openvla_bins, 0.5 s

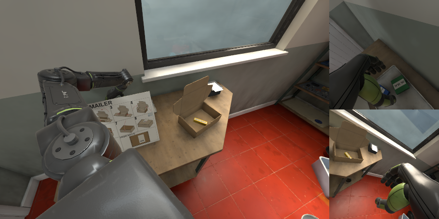R 437 104 200, 2 56 83, 8 -82 56, 37, tips 15 21 124, 21 73 125, 4 73 125, -12 74 122, -28 76 109. L -320 -60 792, -1 57 82, 99 -9 8, 70, tips 15 -4 124, 21 -89 126, 4 -89 125, -13 -90 121, -27 -88 110. Base. Head 46 46. Camera 641, 0 -70 -72

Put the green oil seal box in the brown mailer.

128 128 128 128 128 128 100 128 128 128 128 128 128 128 128 128 128 128 128 128 128 128 121 149 165 128 128 128 186 128 128 128 128 128 128 128 128 128 128 128 128 128 128 128 128 128 128 128 128
